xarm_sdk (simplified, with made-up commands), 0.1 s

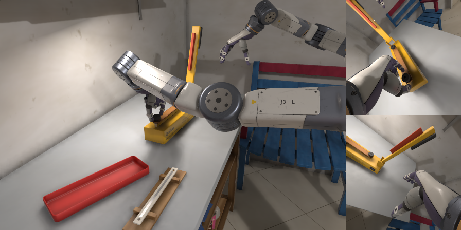R 545 -272 222, 0 0 -100, 100 0 0, 96, tips 15 -12 123, 21 106 124, 4 106 125, -13 107 122, -28 104 102. L 697 124 103, 0 0 -100, 4 100 0, 27, tips 15 -17 124, 15 -76 125, 6 -43 74, -10 -40 66, -21 -39 60. Base. Camera 225 806 475, 46 -78 -41, -87 -50 -3
right.set_servo_cartesian([545.0, -272.0, 222.3, -179.9, 0.0, 90.0])
right.set_gripper_position(850)
right.move_thumb(14.9, -12.0, 123.1)
right.move_index(21.1, 105.6, 124.2)
right.move_middle(4.0, 106.3, 125.3)
right.move_ring(-12.5, 106.7, 121.6)
right.move_little(-28.1, 104.4, 102.2)
left.set_servo_cartesian([697.2, 124.4, 102.7, -179.9, 0.1, 177.8])
left.set_gripper_position(240)
left.move_thumb(15.2, -17.4, 124.0)
left.move_index(15.4, -75.8, 125.4)
left.move_middle(6.1, -43.2, 74.1)
left.move_ring(-9.7, -40.2, 66.5)
left.move_little(-21.2, -39.0, 59.9)
base.move(0.0, 0.0, 0.0)

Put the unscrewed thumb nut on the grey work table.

right.set_servo_cartesian([545.0, -272.2, 222.2, -179.9, 0.0, 90.0])
left.set_servo_cartesian([697.3, 123.5, 100.7, -180.0, 0.1, 178.0])
left.set_gripper_position(205)
left.move_thumb(15.2, -22.4, 124.0)
left.move_index(15.4, -70.8, 125.4)
left.move_middle(6.9, -43.3, 74.4)
left.move_ring(-10.6, -40.3, 66.0)
left.move_little(-21.4, -39.0, 59.4)
